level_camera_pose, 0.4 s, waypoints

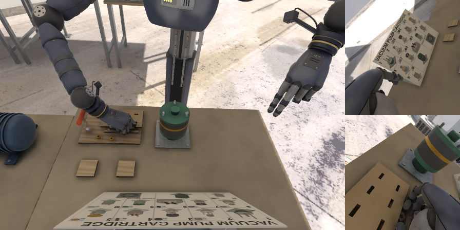R -165 642 471, 0 100 0, 100 0 1, 15, tips 17 26 106, 17 68 108, 6 44 74, -10 40 66, -22 39 59. L 322 341 377, 0 100 0, 62 0 78, 96, tips 15 12 123, 23 -105 125, 7 -106 126, -10 -40 66, -21 -39 60. Base. Camera 1490, 5 75 66, 100 -6 0
R459660368500600500600500501015t500500500i500500500m500500500r500500500l500500500 L581585344500600500562500578096t500500500i500500500m500500500r500500500l500500500 B500500500

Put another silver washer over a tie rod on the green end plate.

R459661368500600500600500501015t500501500r500500499 Li500499500l500500499
